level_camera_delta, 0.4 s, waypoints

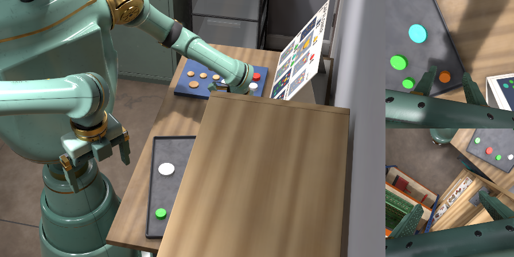R -215 870 771, 0 100 0, 80 0 61, 110. L 103 1260 1301, -1 100 0, 62 0 79, 51. Base. Camera 1348, -2 70 72, 100 3 0

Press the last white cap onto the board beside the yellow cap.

R500500500500500500500 L511499352499506500500 B500500500
